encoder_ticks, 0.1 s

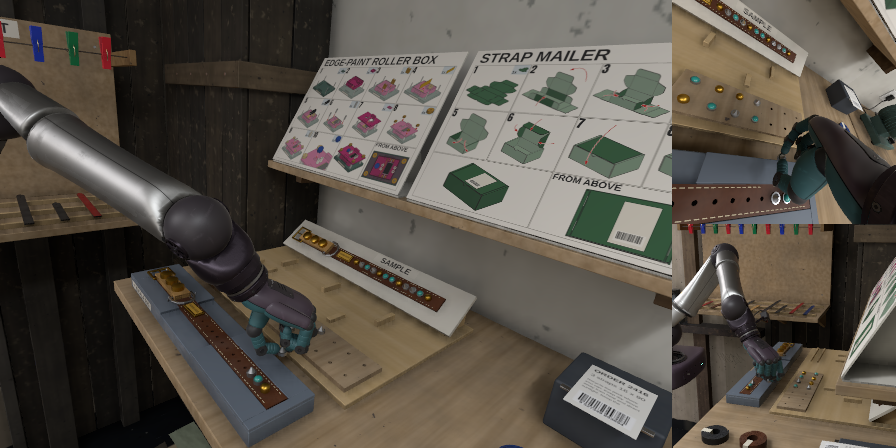R joints -28 41 -79 106 -105 -45 123, 513 -227 43, 0 0 -100, 90 -44 0, 2, tips 18 33 107, 20 57 109, 7 44 65, -10 42 58, -22 41 53. Torso joints 566. Base. Camera 207 -605 402, 69 66 -30, 71 -70 8
1728,2509,1150,3260,856,1540,3446,2,18,33,107,20,57,109,7,44,65,-10,42,58,-22,41,53,566,0,0,2048

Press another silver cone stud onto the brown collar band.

1648,2452,1098,3347,832,1573,3418,0,19,42,102,21,47,102,7,45,64,-10,43,57,-22,42,51,566,0,0,2048
